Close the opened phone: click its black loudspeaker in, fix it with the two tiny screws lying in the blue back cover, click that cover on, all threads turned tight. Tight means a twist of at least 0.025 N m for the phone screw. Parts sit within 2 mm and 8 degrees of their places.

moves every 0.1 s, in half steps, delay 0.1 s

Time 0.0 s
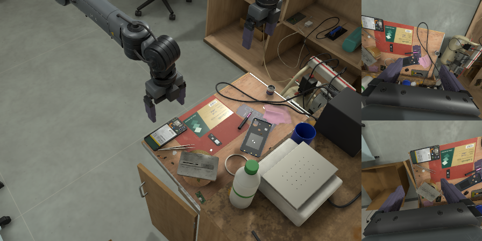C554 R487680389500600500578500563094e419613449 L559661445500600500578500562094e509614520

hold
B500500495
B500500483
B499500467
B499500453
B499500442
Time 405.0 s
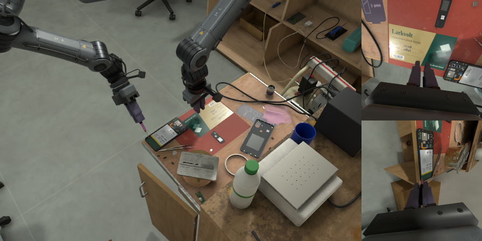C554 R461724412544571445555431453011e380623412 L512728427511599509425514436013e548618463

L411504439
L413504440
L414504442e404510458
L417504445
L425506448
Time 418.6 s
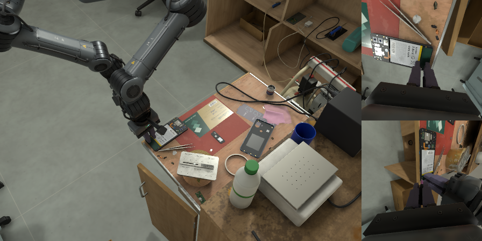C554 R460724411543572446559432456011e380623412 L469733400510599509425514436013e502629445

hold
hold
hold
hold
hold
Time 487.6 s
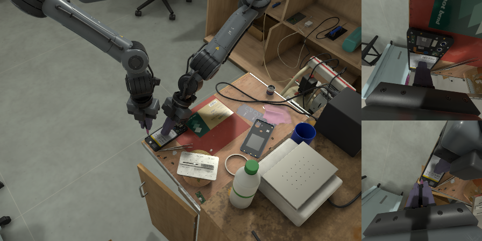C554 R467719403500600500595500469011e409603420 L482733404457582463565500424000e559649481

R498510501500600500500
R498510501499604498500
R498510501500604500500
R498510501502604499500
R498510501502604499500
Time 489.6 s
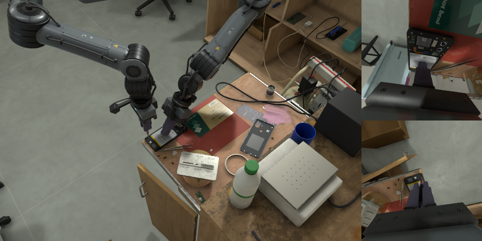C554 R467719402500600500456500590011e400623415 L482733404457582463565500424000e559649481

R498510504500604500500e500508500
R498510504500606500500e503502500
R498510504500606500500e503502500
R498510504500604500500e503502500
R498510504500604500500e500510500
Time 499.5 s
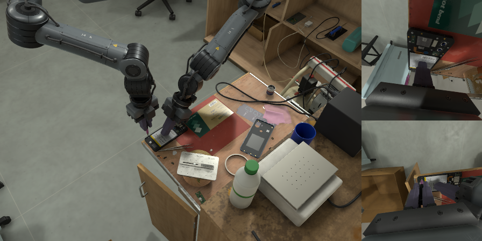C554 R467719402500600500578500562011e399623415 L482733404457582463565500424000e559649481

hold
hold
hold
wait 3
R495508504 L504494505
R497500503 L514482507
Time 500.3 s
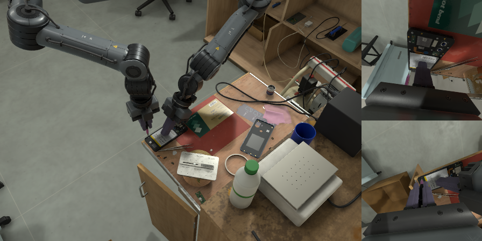C554 R467719402500600500589500545011e399624415 L482733404457582463565500424000e559649481

R498492501 L539464512500502500500
R502486499500494500500 L564452517500502500526
R503488497500458500500 L576446519500506503500
R500496500500422500500 L578444521498514504500e540456553
R500500500500406500500 L576444522497522505500e534454550
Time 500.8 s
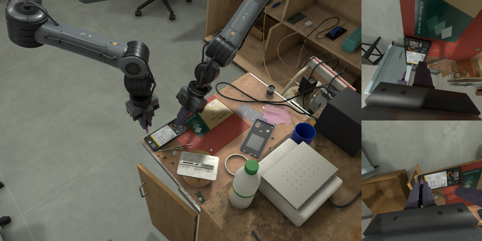C554 R467717402500600500577500564011e399622415 L496722408454582465562501421000e567642490

R499500498500402500500 L575444520496528508500e528458545
R499500498500402500500 L576444519495532510500
R500500497500402500500e508472504 L578442521495534510500
R502500499500400500500 L576442522495534510500
R502500499500400500500 L571448519496530508500
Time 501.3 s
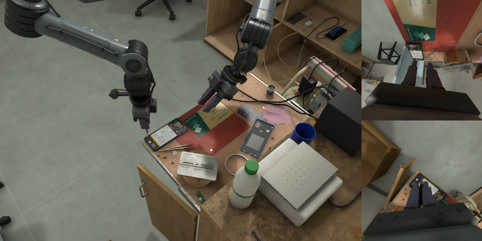C554 R466717402500600500493500600011e401615416 L518705414440576476537500407026e575631501

R500500500500402500500e512466508 L543470511498518507500
R499502498500402500500 L513490502
R499502498500402500500
R500500500500402500500
R502498499499402498500e507486505
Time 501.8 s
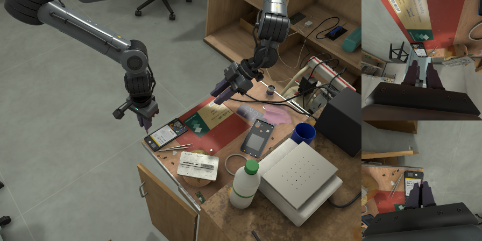C554 R467717402500600500415500552011e406607418 L526699416434573482527500404026e575627502

R502500499499402498500e500500500
R502500499500402500500e499506498
R501500502500402500500e500500500
R501500502500402500500e500500500 L500500500
R503500500500402500500e503504500
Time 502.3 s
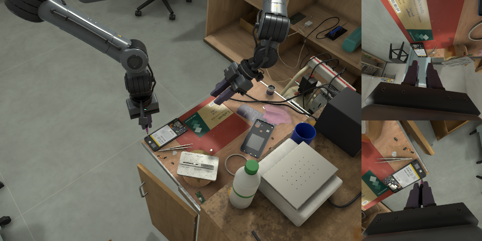C554 R467717402500600500408500461011e406606418 L526699416435573482527500404026e575627502

R500502500500402500500e504500502
R501502502500402500500e501496502
R501500502500402500500e500500500
R504496502500408497500
R517482504501440492500
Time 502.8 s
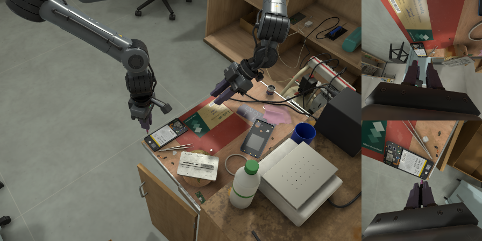C554 R468717402500600500478500403011e407606419 L526699416435573482527500404026e575627502

R535468507501474483500
R550474510502488475500
R560484515504490471500
R563488515504490471500
R565488515503488469500
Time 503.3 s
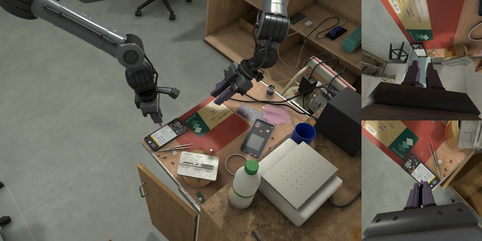C554 R480711405520598503502503400011e403603418 L526700416435573482527500404026e575627502

R563490515503488469500
R561488516504488468500
R563486515504488468500
R561486514503488469500
R563488515503488469500
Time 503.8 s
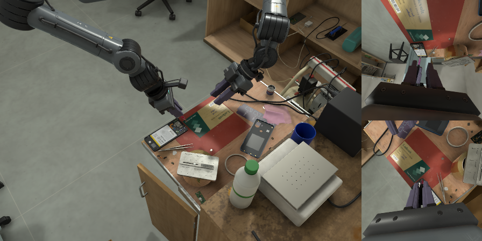C554 R497708409547588510515503401011e399609415 L526700416435573482527500404026e575627502

R563486515504490468500
R560486515504490468500
R556486513502490472500
R533492508501492483500
R511498504
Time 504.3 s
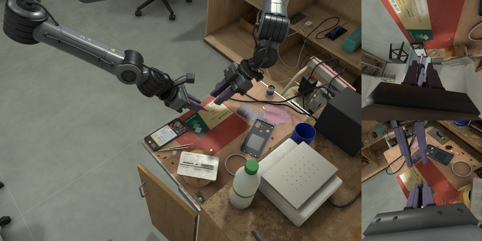C554 R514704413568571518526500403011e399619415 L526700416435573482527500404026e575627502

hold
hold
L487516498
L474530494
L469534492
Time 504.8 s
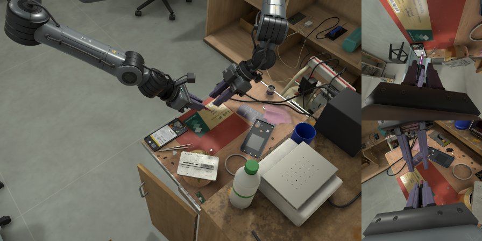C554 R514704413568571519526500404011e399620415 L524702416435573482527500404026e575628502

L472532492
L479526494
L485518494
L493508498
hold
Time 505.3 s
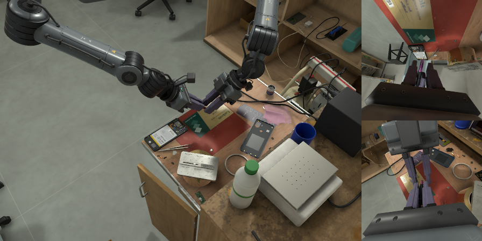C554 R514704413568571518526500404011e399620415 L518709414435573482527500404026e573632498

L500500500
L500500500502500499494
hold
hold
hold
L500500500500500500494
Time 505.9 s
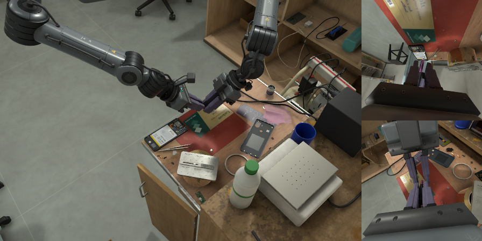C554 R514704413568571518526500404011e399620415 L518709414435574482527501404020e573632498

hold
L500500500498500501495
hold
L500500500500500500497
L500500500
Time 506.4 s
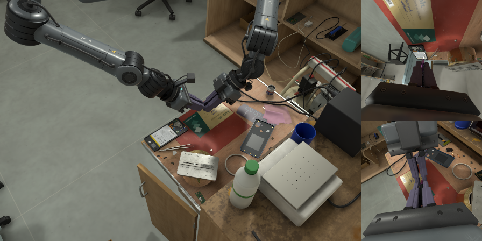C554 R514704413568571518526500404011e399620415 L517709414435573482527500404009e573632498

hold
hold
R500500500500500500515
hold
hold
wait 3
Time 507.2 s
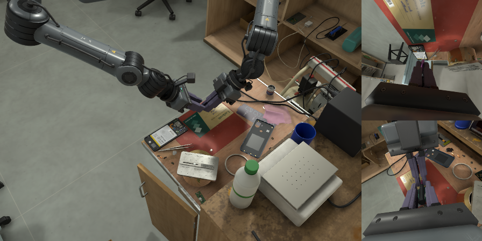C554 R514704413568571519526500404026e399620415 L517709414435574482527500404008e573632498

hold
hold
R474472494
R448448489502502499487 L500500503500500497500
R441450490507504499500 L498500513502500493500
R447464503514504498500 L497498531504500486500
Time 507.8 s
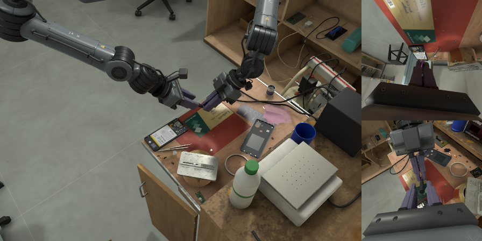C554 R507697411569570518525501403026e393616413 L517709415436575482527500404008e573632498

R456478519523506496500 L500494555506500476500
R461490528529510497500 L500492571508500469500
R461498531531512497500 L498492578510500468500e512472527
R461500531533512496500 L496492579511500467500
R462498532535512494500 L498490578511500467500
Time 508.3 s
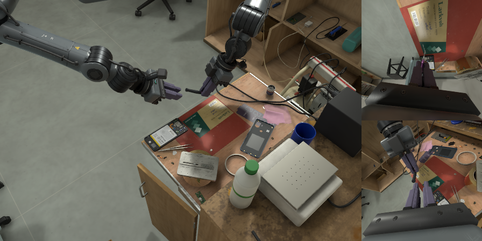C554 R495693418573562528517524404013e376618411 L517707432457589488527500404008e576627505

R462500532533512496500 L498490578511502467500
R463498531533512496500 L496490579511502467500
R462498530533512496500 L498490578511500467500e497476481
R461500531534512497500e470516505 L498488578510500465500e491462468
R462498530533512496500e449530514 L498488572510500468500e486458459
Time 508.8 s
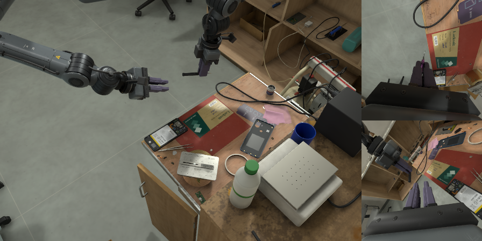C554 R484692426580548537507553415013e360627413 L517704454488599497527500404008e577622506

R461498528533512496500 L501494544507500481500e487472469
R461498531533512496500
R463496531533512496500
R464498528533512496500
R462498527533512496500
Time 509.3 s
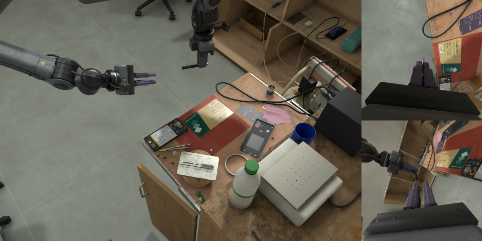C554 R473692435586533540500577436013e345636419 L517703461500600500527500404008e575616501

R461498528533512496500
R461498528533512496500
R461498528533512496500e456516532
R462498527533512496500
R462498527533512496500 L500500500
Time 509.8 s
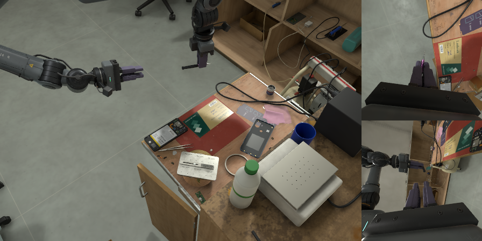C554 R462691443591517537498593463013e332643427 L517703462499600500527500404008e575616501

R462498527533512496500
R462498527533512496500
R462498527533512496500
R464498525530512495500
R478500514519508497500
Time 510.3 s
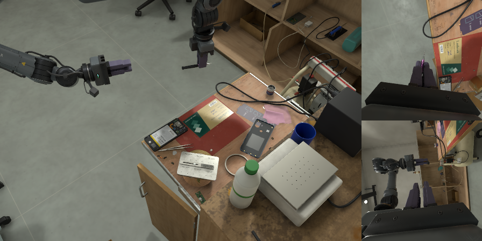C554 R452690450596502528499600495013e320647438 L517703462499600500527500404008e575615501

R493500504
hold
hold
hold
R502502499
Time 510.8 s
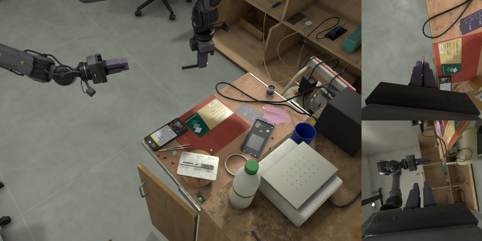C554 R450690451597500526500600500013e317648441 L517703461499600500527500404008e575615501

R503508495501502502500
R504518489504504505500
R506528482504506507500
R508536475506510510500e504522507
R508546469508512512500e503530513
